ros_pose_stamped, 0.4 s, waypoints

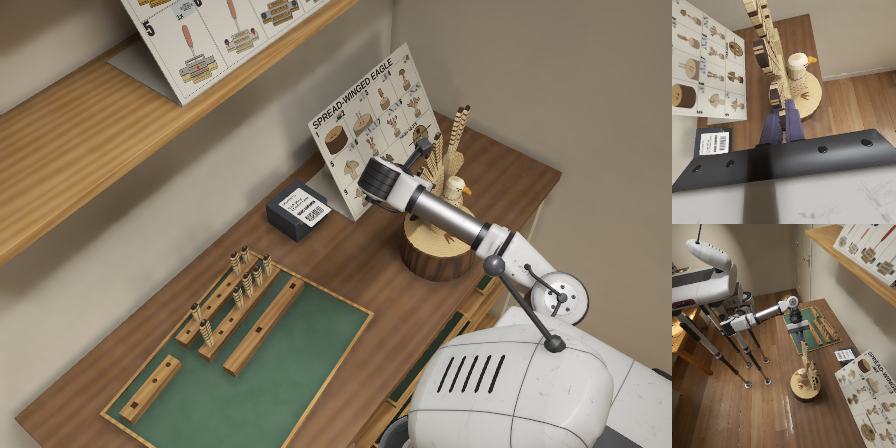R 563 -493 1188, 2 -70 -71, -100 -5 1, 6. Base. Camera 123 341 2209, 39 -49 -78, -79 -61 -1
pose: {position: {x: 0.5631, y: -0.4931, z: 1.1880}, orientation: {x: 0.671, y: -0.637, z: 0.269, w: 0.266}}
gripper: {position: 0.0060}
base: {forward: 0.0000, left: 0.0000, turn_left: 0.000}

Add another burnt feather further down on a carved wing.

pose: {position: {x: 0.5633, y: -0.4951, z: 1.1865}, orientation: {x: 0.672, y: -0.638, z: 0.268, w: 0.266}}
gripper: {position: 0.0000}
base: {forward: 0.0000, left: 0.0001, turn_left: 0.000}
